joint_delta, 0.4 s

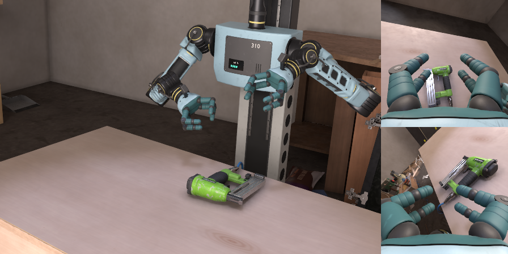R joints 36 20 -37 101 73 -58 90, 515 64 739, 25 88 -40, 75 -44 -49, 35, tips 19 -26 110, 19 26 111, -19 26 111, -19 -26 111. L joints 34 61 -14 122 57 -62 128, 574 256 874, 85 -29 -44, -20 -95 25, 57, tips 19 36 131, 19 -37 131, -19 -36 131, -19 37 131. Torso joints 427. Camera 2016 885 1324, -81 -48 -33, -52 85 4

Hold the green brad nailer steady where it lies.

R549380389445222449796499t500499499i500500499m500500499r500500500 L605365342376445395492501t500500500i500500500m500500500r500500500
